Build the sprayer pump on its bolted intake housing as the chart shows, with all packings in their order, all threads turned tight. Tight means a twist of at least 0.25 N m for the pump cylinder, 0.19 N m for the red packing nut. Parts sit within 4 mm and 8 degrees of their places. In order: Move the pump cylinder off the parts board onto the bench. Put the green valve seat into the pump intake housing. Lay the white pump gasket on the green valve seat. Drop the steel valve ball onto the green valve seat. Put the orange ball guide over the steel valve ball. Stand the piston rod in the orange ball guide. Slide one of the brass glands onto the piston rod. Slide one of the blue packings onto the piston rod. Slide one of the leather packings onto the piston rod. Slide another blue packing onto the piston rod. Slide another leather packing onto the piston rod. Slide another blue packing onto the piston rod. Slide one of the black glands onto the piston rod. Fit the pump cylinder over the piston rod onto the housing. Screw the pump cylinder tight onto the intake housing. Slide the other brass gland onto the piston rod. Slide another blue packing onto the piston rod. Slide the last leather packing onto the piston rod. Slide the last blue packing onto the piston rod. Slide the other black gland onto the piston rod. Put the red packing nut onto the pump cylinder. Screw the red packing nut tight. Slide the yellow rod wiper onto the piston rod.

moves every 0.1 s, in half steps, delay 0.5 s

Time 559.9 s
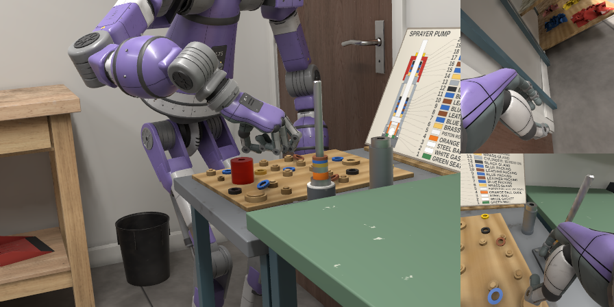C513 R513564530513593534595499468022t517521607i517572608m507544574r490540566e427516566 L566671677500600500439500579034t515478624i521428625m504429626r488428622e551551717

R501512588498462500500
R507514587499464502500
R523522585500464502500
R541534574500466500500
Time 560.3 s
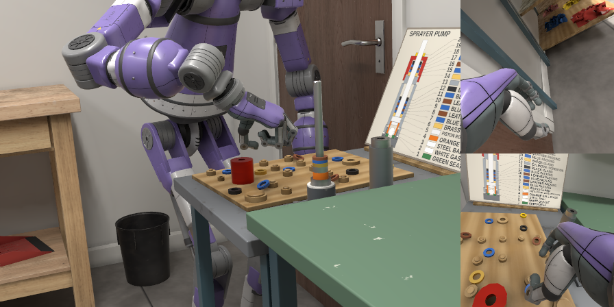C513 R512566551501593536600499500021t517522607i517572608m507544574r490540566e423516568 L566671677500600500439500579034t515478624i521428625m504429626r488428622e551551717

R556548552500472500500
R556556527500484500500
R540554513500492500500
R520546505
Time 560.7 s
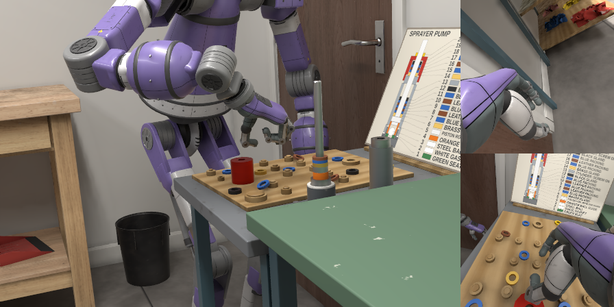C513 R513569567492594534597500522021t517522607i517572608m507544574r490540566e426520569 L566671677500600500439500579034t515478624i521428625m504429626r488428622e551551717

R506526501
R500510500
hold
hold
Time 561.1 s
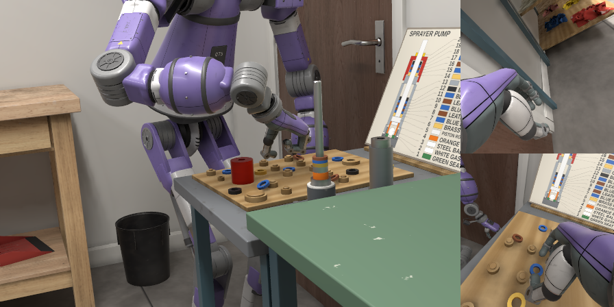C513 R524579575487594532593500536021t517522607i517572608m507544574r490540566e439528570 L566671677500600500439500579034t515478624i521428625m504429626r488428622e551551717

R500506500t500502500i500497500
R500514500t501505500i501495500
R500512500i501495500
Ri501495500
